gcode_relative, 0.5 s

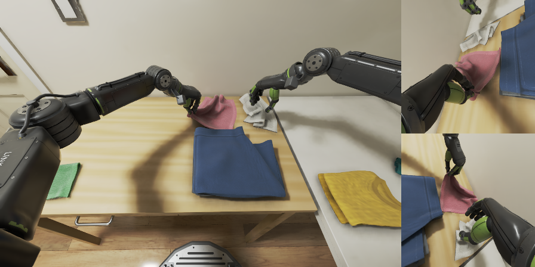R 583 -223 952, 0 1 -100, 71 71 1, 42, tips 15 18 124, 21 75 126, 4 76 125, -13 76 122, -28 78 109. L 632 34 882, 9 -1 -100, -57 82 -5, 0, tips 14 -37 125, 22 -51 126, 6 -51 126, -12 -47 122, -28 -49 109. Base. Head 0 49. Camera 102 -1 1345, 66 0 -75, 0 -100 0

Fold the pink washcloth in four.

T1 G91 G1 X-0.3 Y42.8 Z-1.9 A0.1 B-0.3 C-1.8 S42.2
T2 G91 G1 X-0.5 Y65.7 Z0.3 A0.0 B0.3 C3.2 S0.0
